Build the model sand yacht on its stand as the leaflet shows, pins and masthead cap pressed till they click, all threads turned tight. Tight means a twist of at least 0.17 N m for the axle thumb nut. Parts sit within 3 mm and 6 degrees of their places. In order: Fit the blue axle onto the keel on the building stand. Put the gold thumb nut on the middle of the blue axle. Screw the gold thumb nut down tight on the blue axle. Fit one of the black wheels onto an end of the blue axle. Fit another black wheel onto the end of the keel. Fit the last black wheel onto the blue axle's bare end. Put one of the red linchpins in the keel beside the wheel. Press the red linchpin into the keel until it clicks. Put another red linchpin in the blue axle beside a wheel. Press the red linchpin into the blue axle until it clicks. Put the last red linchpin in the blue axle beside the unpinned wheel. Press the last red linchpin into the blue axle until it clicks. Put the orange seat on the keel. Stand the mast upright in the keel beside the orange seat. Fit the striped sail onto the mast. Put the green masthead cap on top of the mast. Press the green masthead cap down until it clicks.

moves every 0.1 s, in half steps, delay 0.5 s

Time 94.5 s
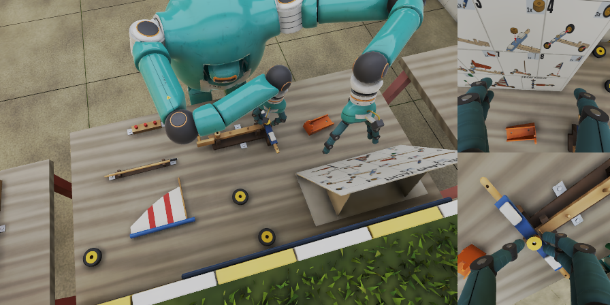C567 R531709372500600500401500513029t500476645i512522646m488522647e466657338 L585677337511591459404499473126t500575645i512426647m488426647e620629422

R499500502500388500500
R500500500500388500500
R498500499500388500500
R498500499502390501500
R497500501502388501500
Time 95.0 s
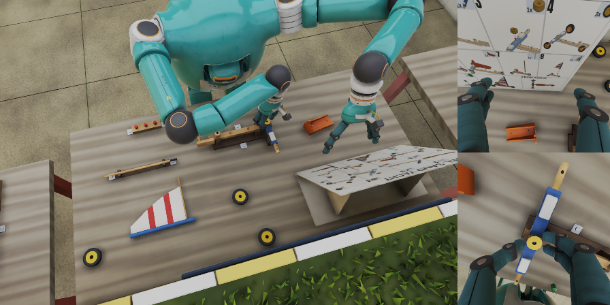C567 R531709373500600500438500421029t500476645i512522646m488522647e465657338 L585677337511591459404499473126t500575645i512426647m488426647e620629422

R498500499500388500500
R498500499500388500500
R498500499500388500500
R499500497500388500500
R501500498500388500500
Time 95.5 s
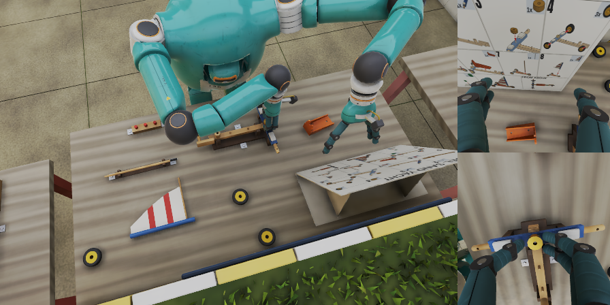C567 R530709373500600501536501407029t500476645i512522646m488522647e465657338 L585677337511591459404499473126t500575645i512426647m488426647e620629422

R501500498500388500500
R500500500500396500500
R498500499500436500500
R500500500500476500500
hold
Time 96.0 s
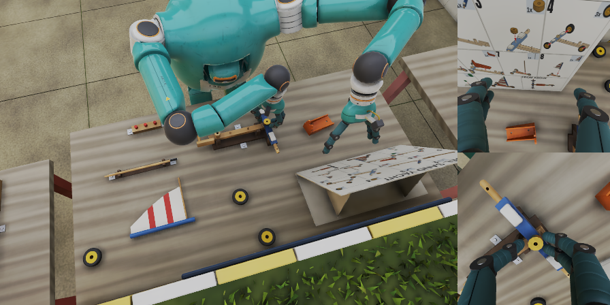C567 R530709372500600500599500484029t500476645i512522646m488522647e465658338 L585677337511591459404499473126t500575645i512426647m488426647e620629422

hold
Rt500504500i500497500m500496500
R501500498t500505500i500496500m500495500
Rm500495500
Rt500505500i500496500m500495500
